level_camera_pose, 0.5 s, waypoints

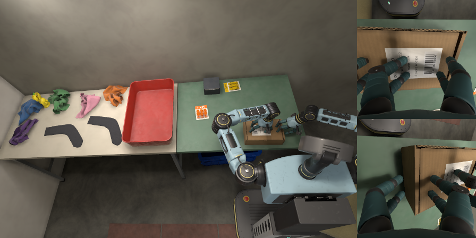R 470 1317 648, -46 89 3, -88 -47 4, 52, tips 18 -34 131, 19 34 131, -19 33 132, -19 -34 131. L 337 1297 653, -10 99 1, -99 -10 4, 75, tips 18 66 131, 19 -25 130, -19 -22 130, -19 53 133. Base. Camera 1390, -13 85 51, 99 15 0
R617829412454589503412453504052t500500500i500500500m500500500r500500500 L584824413490599501401490504075t500500500i500500500m500500500r500500500 B500500500

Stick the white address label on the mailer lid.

R618831412450587503414450505052m500490499r500499500 L580825413490599500401490505080i500495501m500491502r500507500
